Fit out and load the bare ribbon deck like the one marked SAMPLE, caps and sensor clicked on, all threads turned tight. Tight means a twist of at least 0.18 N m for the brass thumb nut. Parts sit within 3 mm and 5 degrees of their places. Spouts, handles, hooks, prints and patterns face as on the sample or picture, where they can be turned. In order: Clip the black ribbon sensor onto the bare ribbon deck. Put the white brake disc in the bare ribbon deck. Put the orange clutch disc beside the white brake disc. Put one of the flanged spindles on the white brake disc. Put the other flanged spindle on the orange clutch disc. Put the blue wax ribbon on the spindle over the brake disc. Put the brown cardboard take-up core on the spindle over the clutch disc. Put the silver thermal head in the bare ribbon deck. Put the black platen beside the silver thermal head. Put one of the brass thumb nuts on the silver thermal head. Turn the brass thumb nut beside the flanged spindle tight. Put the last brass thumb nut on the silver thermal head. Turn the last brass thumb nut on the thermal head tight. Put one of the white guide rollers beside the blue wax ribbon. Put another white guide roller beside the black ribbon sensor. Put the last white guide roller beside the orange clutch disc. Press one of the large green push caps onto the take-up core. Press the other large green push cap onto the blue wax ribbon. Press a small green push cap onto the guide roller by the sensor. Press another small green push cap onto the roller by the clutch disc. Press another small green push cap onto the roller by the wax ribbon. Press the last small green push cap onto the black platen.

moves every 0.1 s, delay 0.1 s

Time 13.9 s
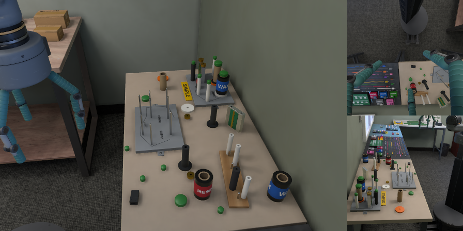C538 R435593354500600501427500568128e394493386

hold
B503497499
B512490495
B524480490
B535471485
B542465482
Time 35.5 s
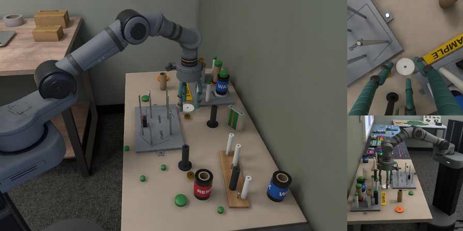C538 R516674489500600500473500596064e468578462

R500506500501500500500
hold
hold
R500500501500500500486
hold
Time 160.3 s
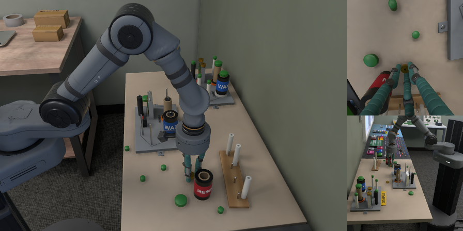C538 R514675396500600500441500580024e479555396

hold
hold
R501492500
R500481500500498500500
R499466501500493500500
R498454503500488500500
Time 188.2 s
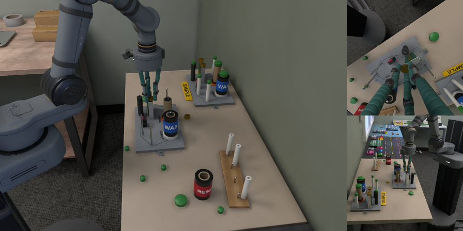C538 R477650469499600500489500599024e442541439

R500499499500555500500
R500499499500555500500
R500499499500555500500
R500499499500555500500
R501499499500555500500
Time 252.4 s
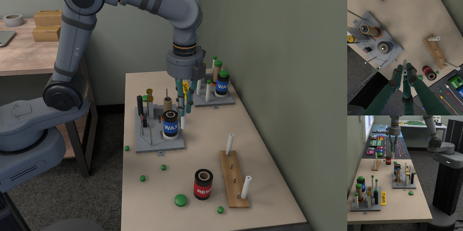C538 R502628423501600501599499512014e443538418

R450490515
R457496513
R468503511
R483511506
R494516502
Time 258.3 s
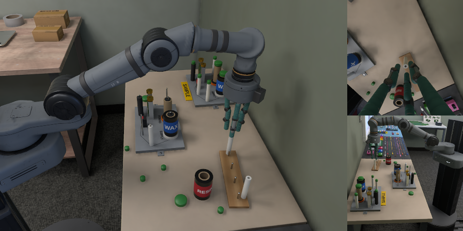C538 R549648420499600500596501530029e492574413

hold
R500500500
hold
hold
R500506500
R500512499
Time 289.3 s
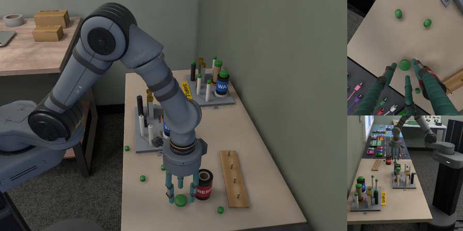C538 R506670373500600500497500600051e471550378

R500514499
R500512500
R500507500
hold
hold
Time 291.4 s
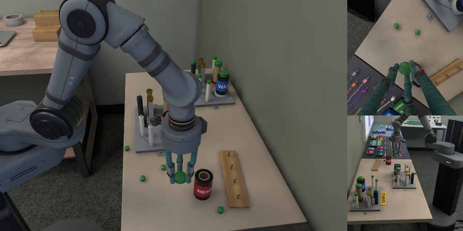C538 R505651382500600500497500600036e457541387

R494482552
R493487554
R494489554
R494489553
R494489553e496500523
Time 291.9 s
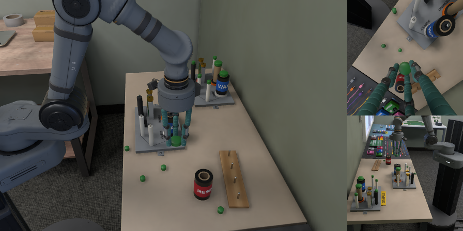C538 R501642410500600500497500600036e451539402

R494490553e497500523
R494490553e498501525
R494491552
R494496544
R496502533
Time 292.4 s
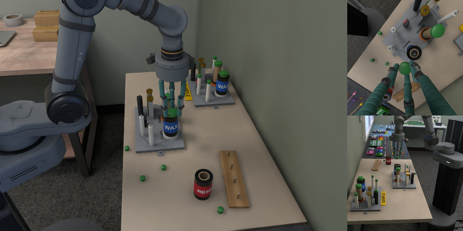C538 R498637437500600500497500600036e451540415

R498510518
R500515507
R500513501
R500506499
R500502499
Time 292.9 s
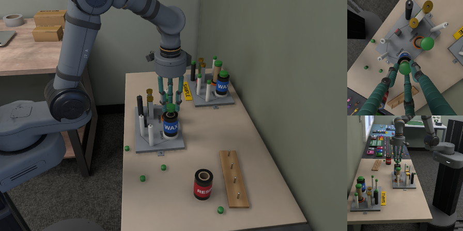C538 R498642444500600500496500600036e453541419

hold
hold
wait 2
R500501500
R500504499
R500506499
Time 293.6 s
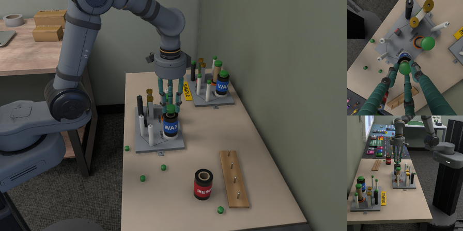C538 R497643444500600500496500600036e453541419

R500506499
R500505500
R500505500
R500506500
R500506500
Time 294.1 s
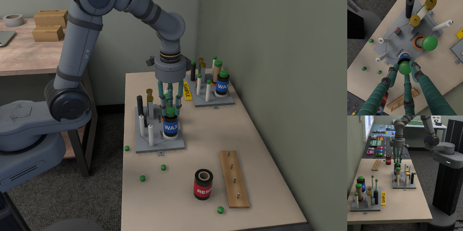C538 R497646444500600500497500600036e454542419

R500506500
R500509500
R500511500499500501500
R500513500
hold
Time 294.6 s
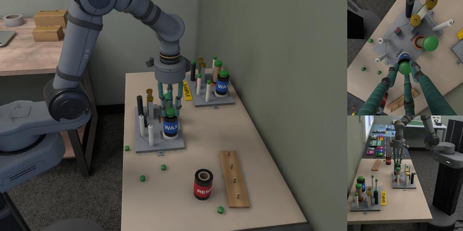C538 R497647444500600500497500600036e455542420

R500511500
R500509500
R500507500
R500505500
R500503500
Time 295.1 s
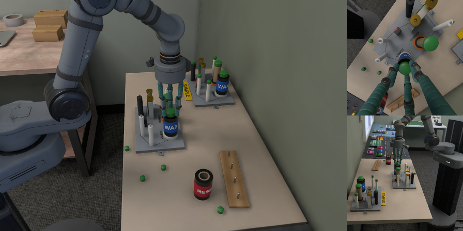C538 R497647444500600500497500600036e454542420

R500502500
R500500500
R500499500
hold
hold
R500499500500500500510
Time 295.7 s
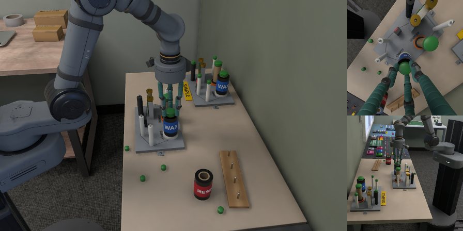C538 R497647444500600500497500600036e454542420

hold
hold
hold
R500496500
R500489500
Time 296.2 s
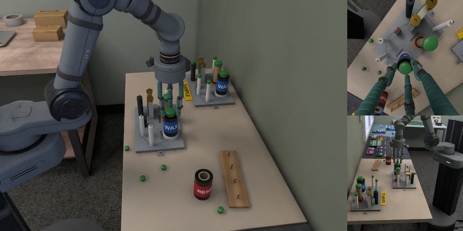C538 R497646444500600500497500600046e454542419

R500483496
R498480489
R497483476500500501485
R495492461
R494500452
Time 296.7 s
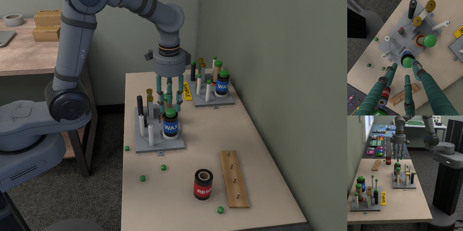C538 R496638437499600500496500600042e449539412

R493504449
R492511451
R493520455499500500500
R495531462
R496540472
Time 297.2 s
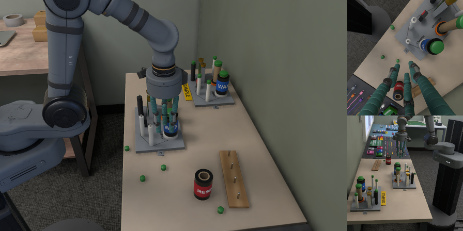C538 R493644412500600500496500600031e447538399

R497546482
R498548491
R499541497
R500529500
R500516501
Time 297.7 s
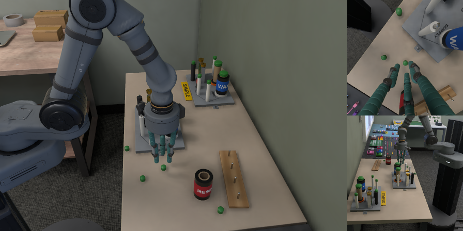C538 R491667404499600500497500600031e463544400

R500506501
hold
R500500500
hold
hold
R500506499
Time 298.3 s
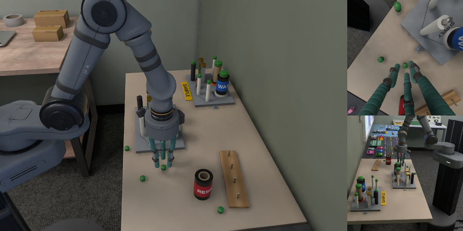C538 R491670405499600500497500600031e464545400

R500512499500500500492
R500514499
R500512500
R500507500
hold
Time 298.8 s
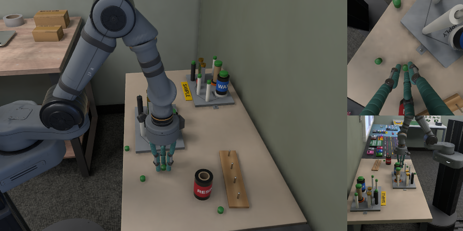C538 R492676404499600500497500600023e469548401

R500500500
R500500500500500500485
hold
hold
R500501500
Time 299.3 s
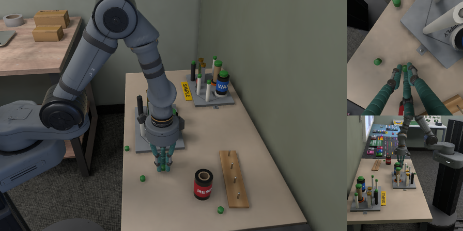C538 R492676404499600500497500600017e469548401

hold
hold
hold
hold
R500492500
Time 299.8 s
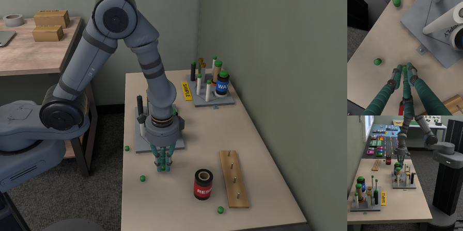C538 R492676404499600500497500600016e469548401

R500482500
R499467501
R498455503
R495450509500500500500
R491451517
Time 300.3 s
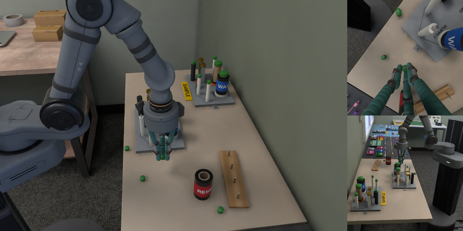C538 R491657406500600500497500600016e452539399

R486457527e462490502
R482465535500500501500e468493506
R478476541
R475484546
R474490548
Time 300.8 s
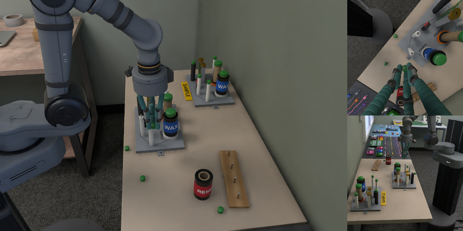C538 R481641425500600500497500600016e435535404

R475494547
R479500540
R484506531
R491512517
R496516506
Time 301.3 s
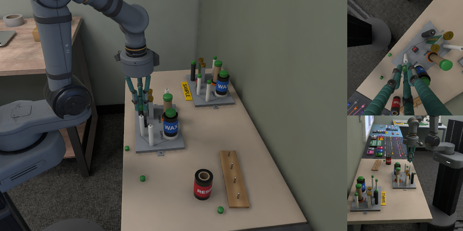C538 R471643443500600499497501600016e433535413

R499512500
R500506500
R501502500
hold
hold
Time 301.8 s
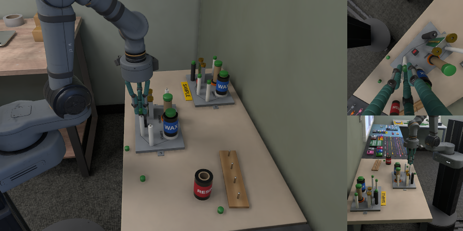C538 R471645443500600500497500600016e434536415

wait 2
R500501500
R500503500
R499505500
R500505499
R500505499
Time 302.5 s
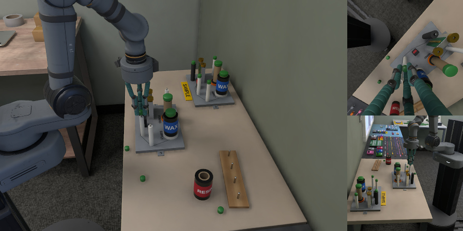C538 R471647443499600500497500600016e435536415

R500505500
R500506500
R500507500
R500506500
R500505500
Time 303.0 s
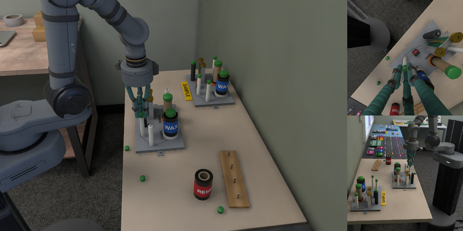C538 R471649443500600500497500600016e437536417

R500507500
R500510500500500500500
R500512500
R500513500
hold
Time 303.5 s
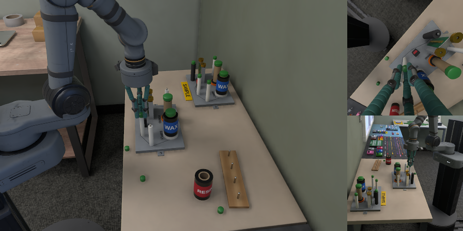C538 R471650443501600501497499600016e437536417

R500511500
R500509500
R500507500
R500505500
R500503500
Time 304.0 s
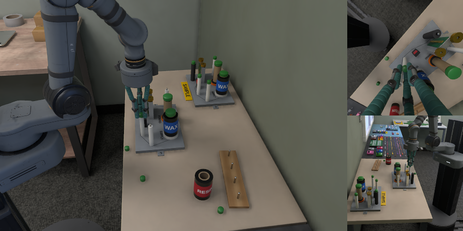C538 R471650443500600500497500600016e436536417

R500501500
R500500500
R500499500
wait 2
R500499500500500500510
hold
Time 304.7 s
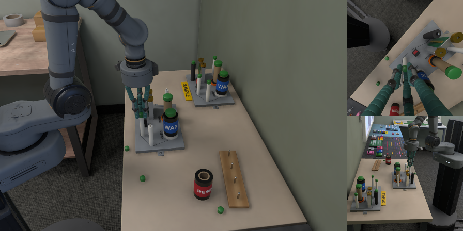C538 R471650443500600500497500600016e436536416

hold
hold
R500496500
R500488499
R503482496
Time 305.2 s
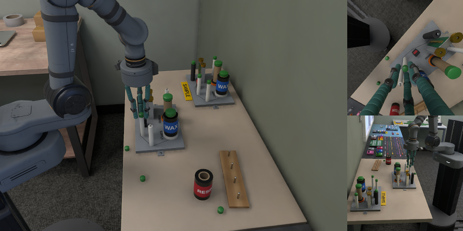C538 R471648443500600500497500600027e435536415

R508480490
R516485480500500501504
R525493469
R532499461
R534500459
